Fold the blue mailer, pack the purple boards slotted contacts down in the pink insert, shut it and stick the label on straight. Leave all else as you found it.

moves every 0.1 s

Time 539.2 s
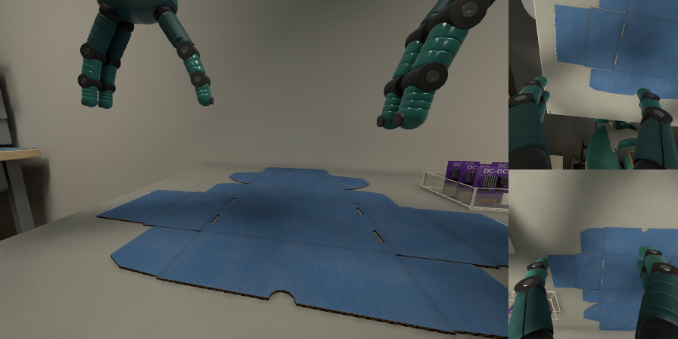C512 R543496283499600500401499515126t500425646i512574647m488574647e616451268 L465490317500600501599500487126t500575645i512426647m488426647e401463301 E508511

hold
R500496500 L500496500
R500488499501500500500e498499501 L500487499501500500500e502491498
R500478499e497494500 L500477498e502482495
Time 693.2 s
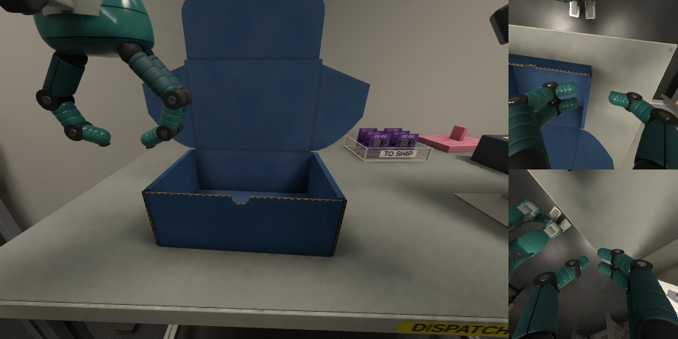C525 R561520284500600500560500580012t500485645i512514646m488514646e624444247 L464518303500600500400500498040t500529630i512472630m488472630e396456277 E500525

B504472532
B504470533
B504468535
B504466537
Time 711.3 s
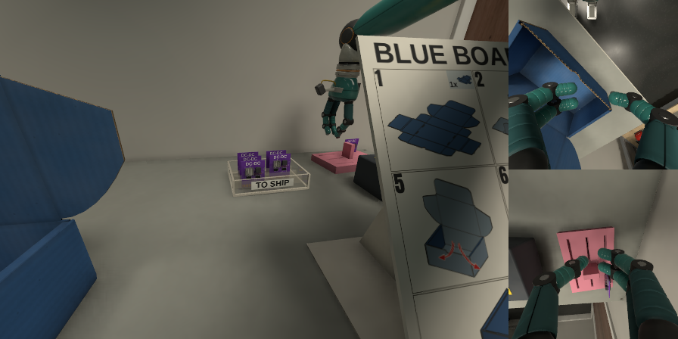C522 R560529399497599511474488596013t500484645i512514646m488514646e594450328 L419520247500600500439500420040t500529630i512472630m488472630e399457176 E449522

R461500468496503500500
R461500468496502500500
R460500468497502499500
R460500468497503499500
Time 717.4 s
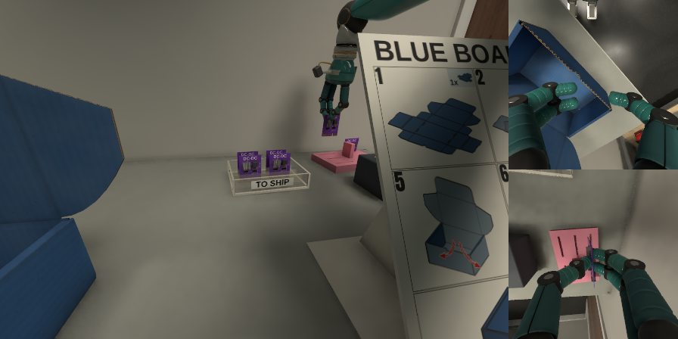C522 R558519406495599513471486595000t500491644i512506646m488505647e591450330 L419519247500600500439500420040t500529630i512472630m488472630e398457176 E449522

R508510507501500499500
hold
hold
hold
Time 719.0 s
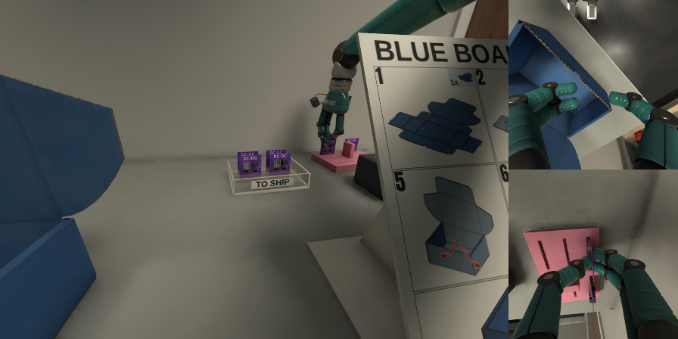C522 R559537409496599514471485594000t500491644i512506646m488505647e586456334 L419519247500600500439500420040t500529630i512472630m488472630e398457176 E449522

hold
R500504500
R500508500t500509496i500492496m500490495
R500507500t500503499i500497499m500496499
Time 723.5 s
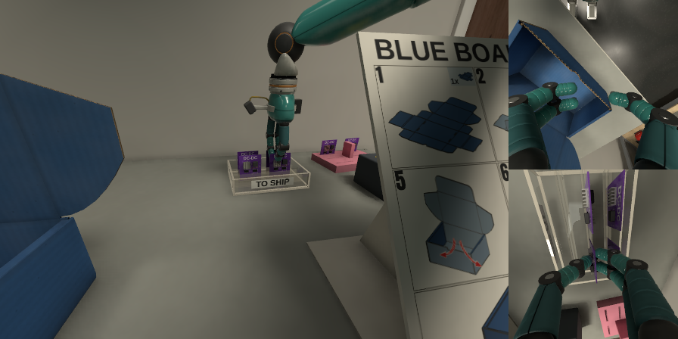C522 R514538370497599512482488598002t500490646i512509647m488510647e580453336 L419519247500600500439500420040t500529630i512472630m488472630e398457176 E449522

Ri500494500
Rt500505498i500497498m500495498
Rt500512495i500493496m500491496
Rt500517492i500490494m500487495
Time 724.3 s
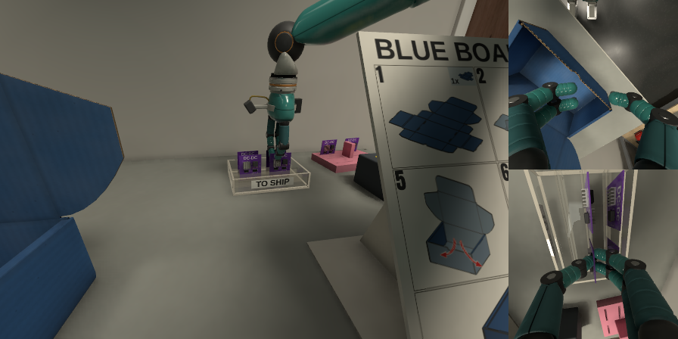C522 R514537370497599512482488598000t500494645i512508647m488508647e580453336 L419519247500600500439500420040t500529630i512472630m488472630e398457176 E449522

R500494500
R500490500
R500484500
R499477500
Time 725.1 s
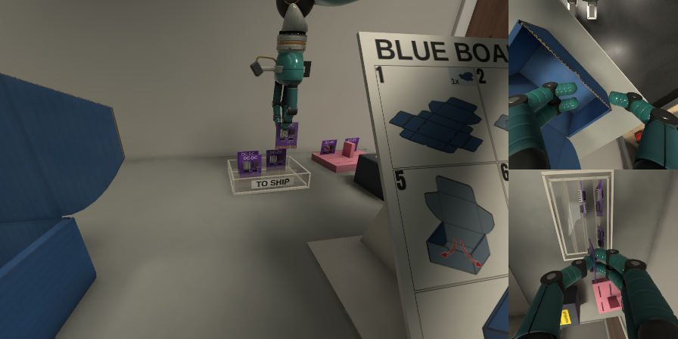C522 R518519372497599512482488598000t500494645i512508647m488508647e586449332 L419519247500600500439500420040t500529630i512472630m488472630e398457176 E449522

R539489518500498500500
R545498521500498499500
R546501522500497500500
R545501521501497500500
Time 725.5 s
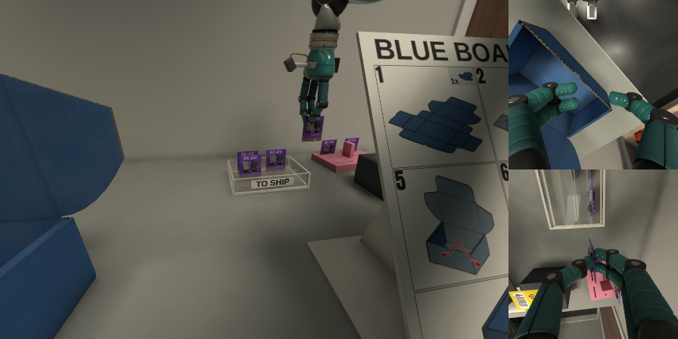C522 R539516382497599512478487597000t500494645i512508647m488508647e595447326 L419519247500600500439500420040t500529630i512472630m488472630e398457176 E449522

R546500521501498500500
R545499521501498500500
R545500521501497500500
R545500521501497500500
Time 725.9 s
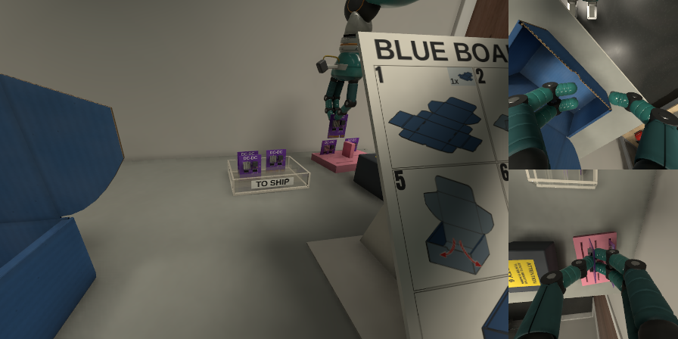C522 R556516390496599513475486596000t500494645i512508647m488508647e601446322 L419519247500600500439500420040t500529630i512472630m488472630e398457176 E449522

R546500522501498500500
R546500522500498500500
R545501521500497500500
R538505517
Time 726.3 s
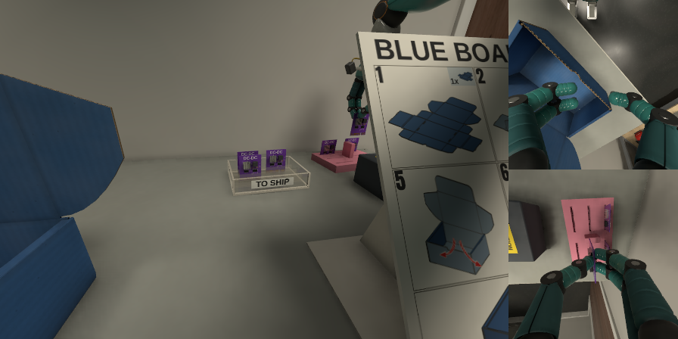C522 R577516400495599513471486595000t500494645i512508647m488508647e601447321 L419519247500600500439500420040t500529630i512472630m488472630e398457176 E449522

R526512512
R513512507501500499500
R505506503
hold
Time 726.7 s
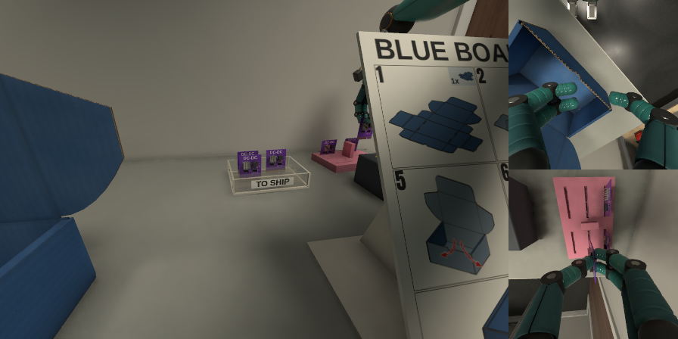C522 R584520404496599514471485595000t500494645i512508647m488508647e600448323 L419519247500600500439500420040t500529630i512472630m488472630e398457176 E449522

R500500499
hold
hold
R497516502
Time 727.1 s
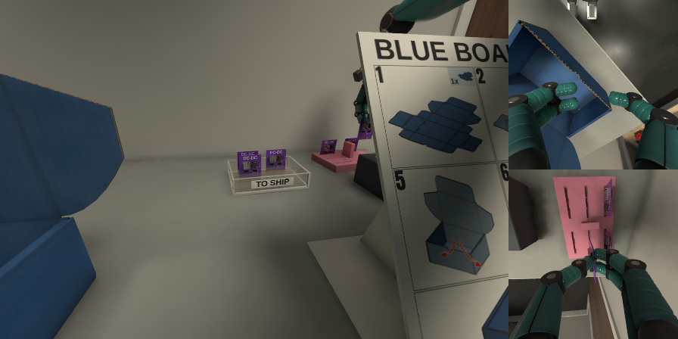C522 R584520403496599514471485595000t500494645i512508647m488508647e600448323 L419519247500600500439500420040t500529630i512472630m488472630e398457176 E449522

R495531504500500501500
R497529503
R499520501
R500512500
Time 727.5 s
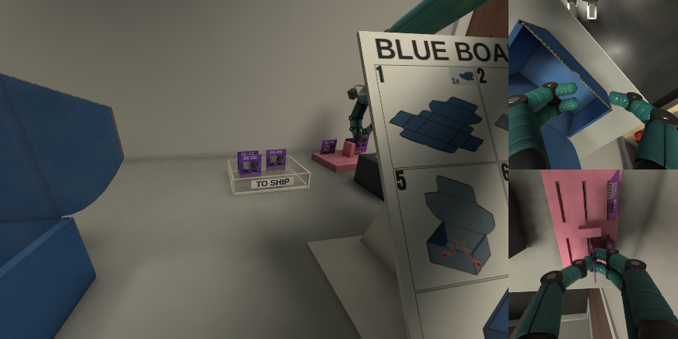C522 R583532404495599514471485595000t500494645i512508647m488508647e597450326 L419519247500600500439500420040t500529630i512472630m488472630e398457176 E449522

R500508499
R500506500
R500507500
R501507500
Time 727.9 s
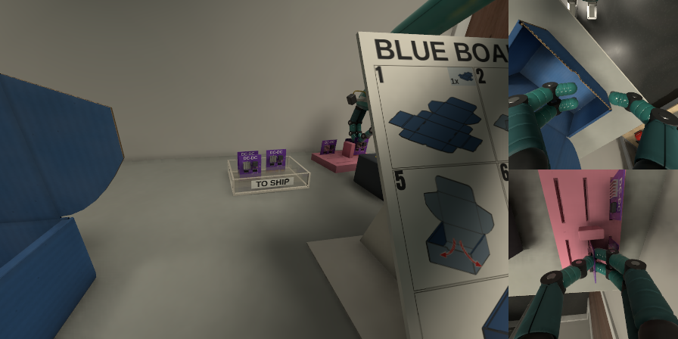C522 R583535404495599514471485595000t500494645i512508647m488508647e596451327 L419519247500600500439500420040t500529630i512472630m488472630e398457176 E449522

R500507500
hold
R500501500
hold
hold
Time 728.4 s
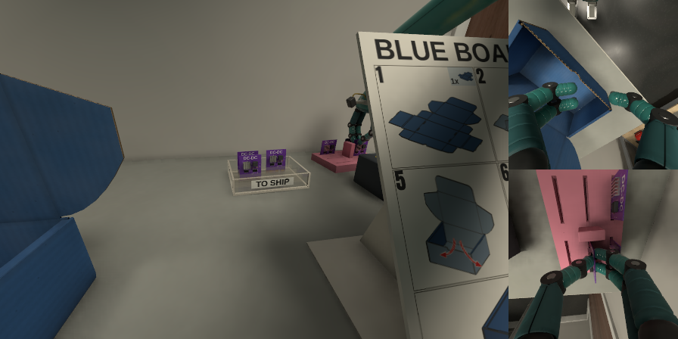C522 R583537404495599514471485595000t500494645i512508647m488508647e596451327 L419519247500600500439500420040t500529630i512472630m488472630e398457176 E449522

R500505500
R500508500t500510495i500490495m500489495
R500506500t500504499i500497499m500496499
Rt500499500i500501500m500501500
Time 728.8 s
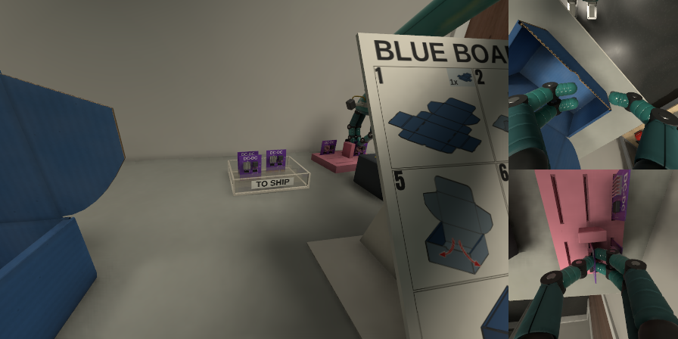C522 R583538405495599515471485595000t500494644i512508647m488508647e596452328 L419519247500600500439500420040t500529630i512472630m488472630e398457176 E449522

Rt500497500i500502500m500502500
Rt500496500i500503500m500504500
Rt500494501i500504500m500505500
Rt500490502i500505500m500506500
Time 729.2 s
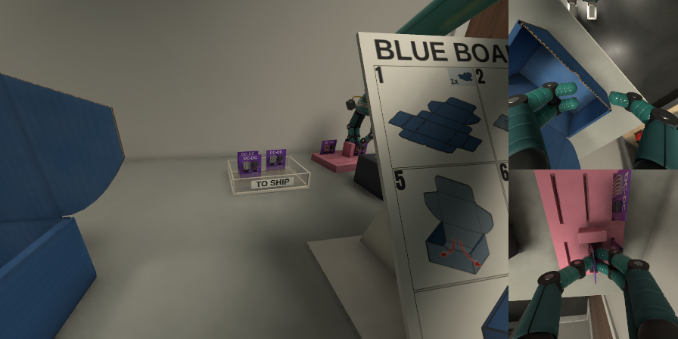C522 R583538405495599514471485595001t500493643i512511647m488511647e596452328 L419519247500600500439500420040t500529630i512472630m488472630e398457176 E449522

Rt500489503i500503500
Rt500488503m500502500
Rt500490503
R500498500t500498501
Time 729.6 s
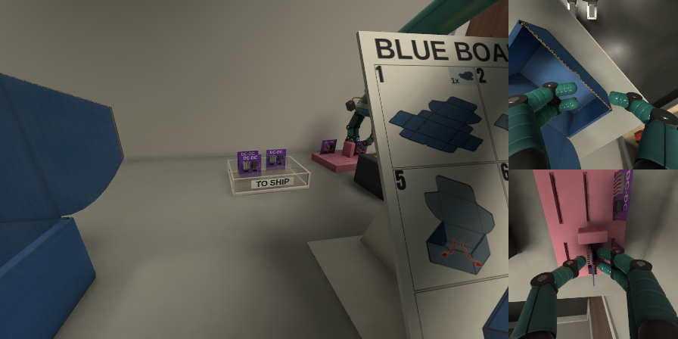C522 R583539404495599514471485595017t500480646i512514647m488515647e595452328 L419519247500600500439500420040t500529630i512472630m488472630e398457176 E449522

R500486500t500502500
R498475499t500504499
R491475495
R481480490
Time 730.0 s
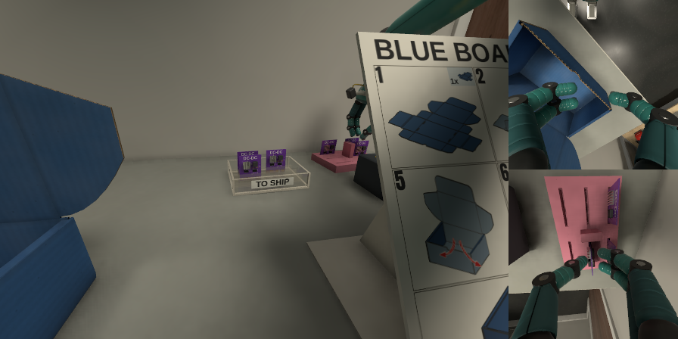C522 R581531403495599514471485595014t500483646i512514647m488515647e598450325 L419519247500600500439500420040t500529630i512472630m488472630e398457176 E449522

R467488483499501499500
R455495477497502499500
R451500475497502499500
R451500475497503499500
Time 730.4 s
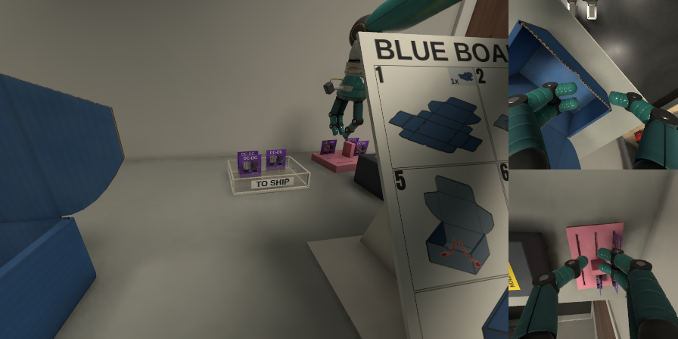C522 R561528393497599511473488596014t500484645i512514647m488515647e599448324 L419519247500600500439500420040t500529630i512472630m488472630e398457176 E449522

R452500475496503499500
R451500475496502500500
R451500475496502500500
R451500475496503499500
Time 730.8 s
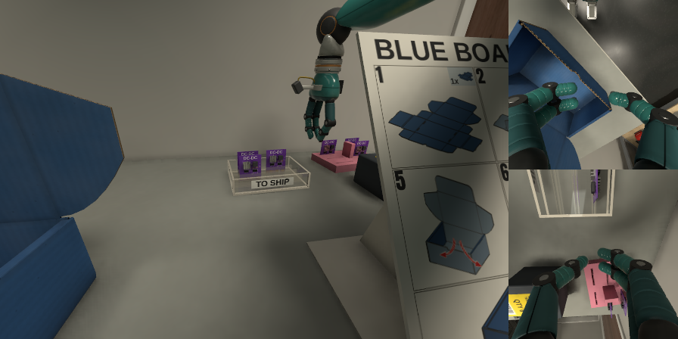C522 R539528381498600506477494597014t500484645i512514647m488515647e594449328 L419519247500600500439500420040t500529630i512472630m488472630e398457176 E449522

R451501475497503499500
R451500475497503499500e476504514 Le500500500
R451500475497502499500e472503515
R452500476497502500500
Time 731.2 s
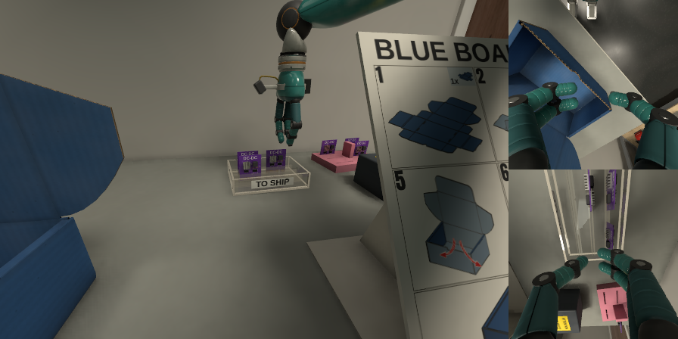C522 R520527371500600502481498598014t500484645i512514647m488515647e583451334 L419519247500600500439500420040t500529630i512472630m488472630e398457176 E449522

R462503480
R471504484
R484502492
hold
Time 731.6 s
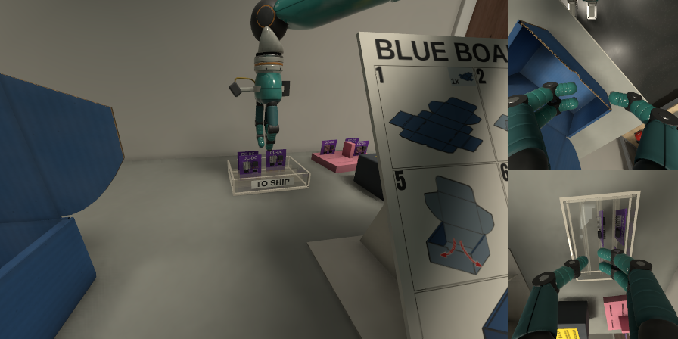C522 R507529364500600500482500598014t500484645i512514647m488515647e575453338 L419519247500600500439500420040t500529630i512472630m488472630e398457176 E449522

R500500500
hold
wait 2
R486501502506500501500
R472503504512500502500
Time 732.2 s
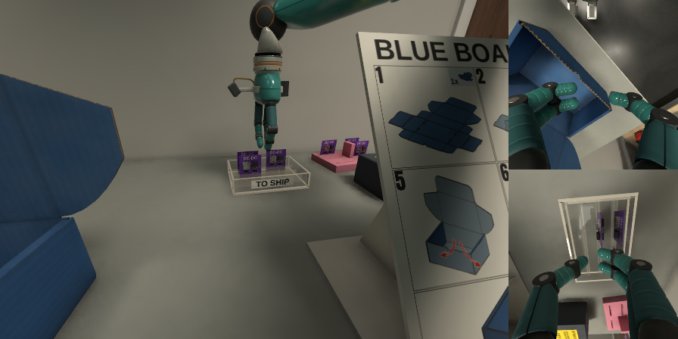C522 R505529365499600504482496598014t500484645i512514647m488515647e574454338 L419519247500600500439500420040t500529630i512472630m488472630e398457176 E449522

R473507503509500501500
R481511503
R491513503
R498512501
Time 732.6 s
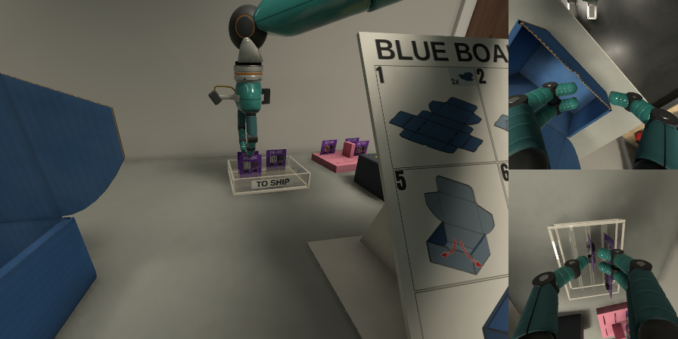C522 R496533366498599511482488598014t500484645i512514647m488515647e567456340 L419519247500600500439500420040t500529630i512472630m488472630e398457176 E449522

R500511500
R500510500
R500506500
R500502500
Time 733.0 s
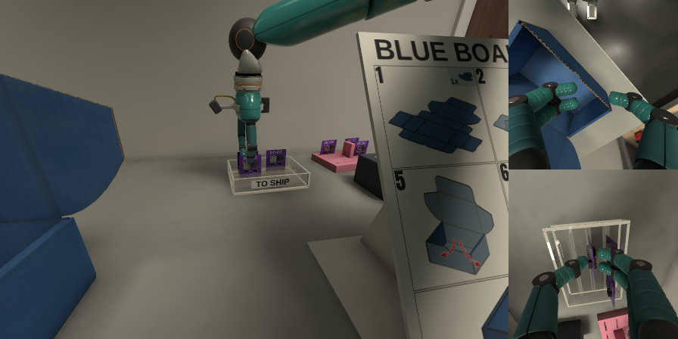C522 R496537366498599511482488598014t500484645i512514647m488515647e566458341 L419519247500600500439500420040t500529630i512472630m488472630e398457176 E449522

hold
Rt500504500i500495500m500496500
Rt500505500i500494500m500495500
Rm500495500
Rt500505500i500494500m500495500
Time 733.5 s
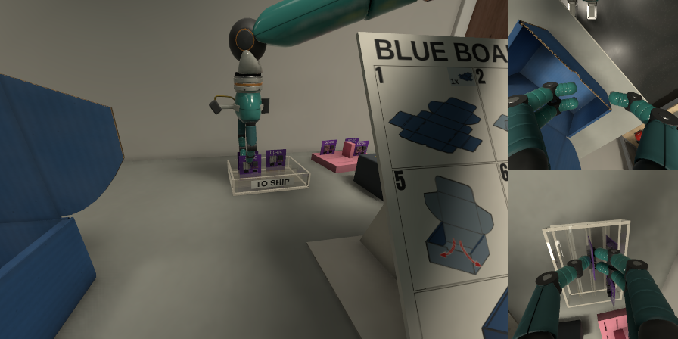C522 R496537366498599511482488598005t500488645i512509647m488511647e566458341 L419519247500600500439500420040t500529630i512472630m488472630e398457176 E449522

Rt500505500i500495500m500495500
Rt500505500m500495500
Rt500502499i500497498m500498499
R500499500t500507496i500492496m500494497
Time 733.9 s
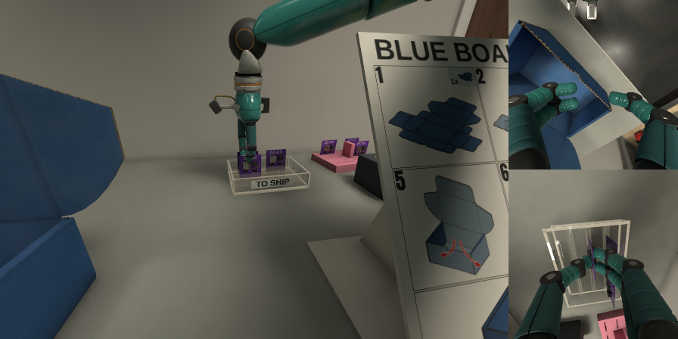C522 R496537366498599511482488598000t500491646i512507647m488508647e566458341 L419519247500600500439500420040t500529630i512472630m488472630e398457176 E449522

R500497500t500513493i500488494m500490495
R500495500t500515492i500488494m500489495
R500492500i500487494
R500487500
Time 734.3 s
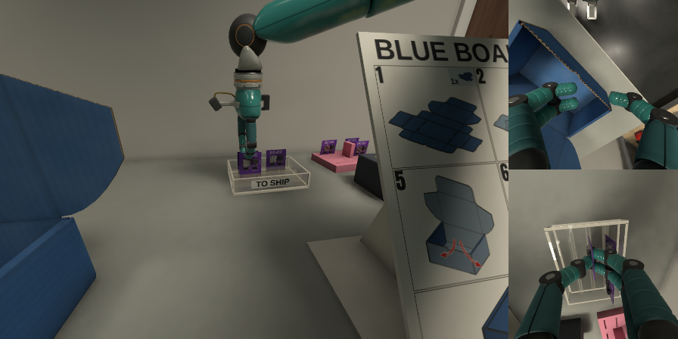C522 R496535366498599511482488598000t500492645i512505646m488506646e567457341 L419519247500600500439500420040t500529630i512472630m488472630e398457176 E449522

R500481501
R500473501e503488497
R502466502
R514466507500499500500
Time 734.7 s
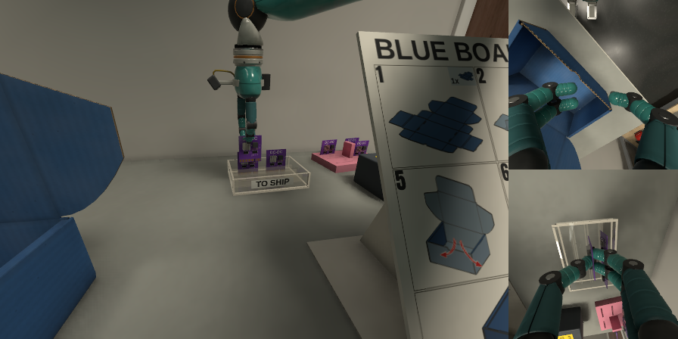C522 R496523367498599512482488598000t500492645i512505646m488506646e568453339 L419519247500600500439500420040t500529630i512472630m488472630e398457176 E449522

R529471513
R541483518500498500500
R547495521501498500500
R550500521501498500500
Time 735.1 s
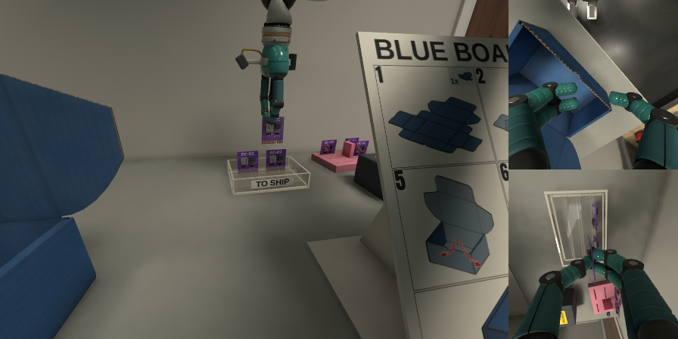C522 R513515374497599512480487597000t500492645i512505646m488506646e581450335 L419519247500600500439500420040t500529630i512472630m488472630e398457176 E449522

R550500521501497500500
R550500521501497500500
R550501522500497500500
R551501522500497500500
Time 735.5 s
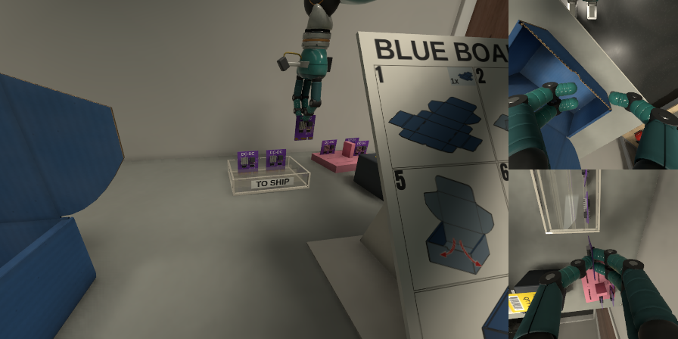C522 R535515384496599513475486596000t500492645i512505646m488506646e593448328 L419519247500600500439500420040t500529630i512472630m488472630e398457176 E449522

R551500522501497500500
R550500521501497500500
R547502520501498500500
R536510516
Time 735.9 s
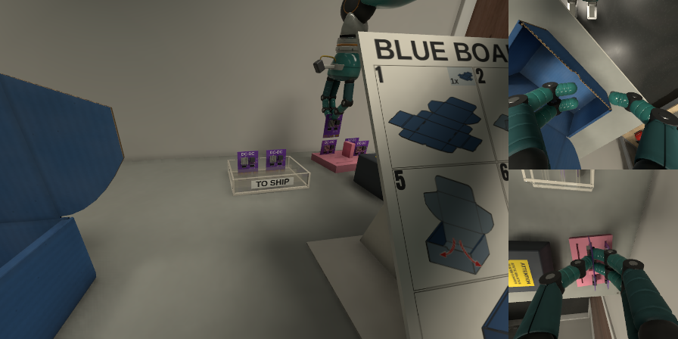C522 R557516394495599514472485595000t500492645i512505646m488506646e599446323 L419519247500600500439500420040t500529630i512472630m488472630e398457176 E449522

R521515509
R509512504
hold
hold
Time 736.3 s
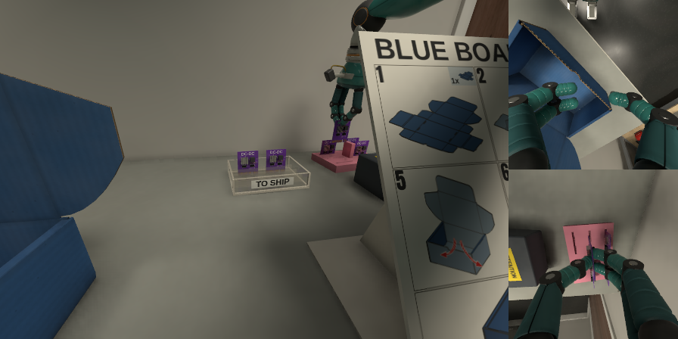C522 R563520396495599515471485595000t500492645i512505646m488506646e600447323 L419519247500600500439500420040t500529630i512472630m488472630e398457176 E449522

hold
hold
R499514505499501499500
R498527508498502498500
R498526506
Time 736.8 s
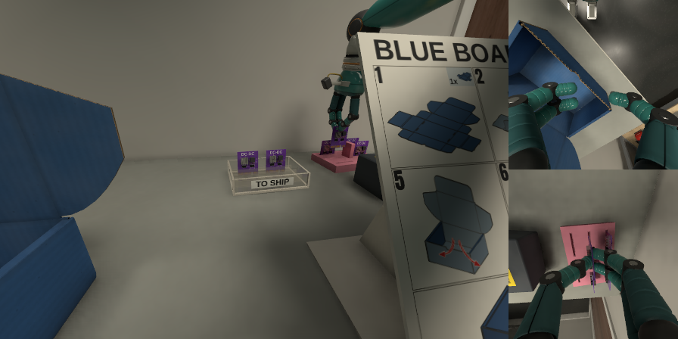C522 R562525397497599513472486595000t500492645i512505646m488506646e596449326 L419519247500600500439500420040t500529630i512472630m488472630e398457176 E449522

R500518502
R501512500500501500500
R501508499
R500507500
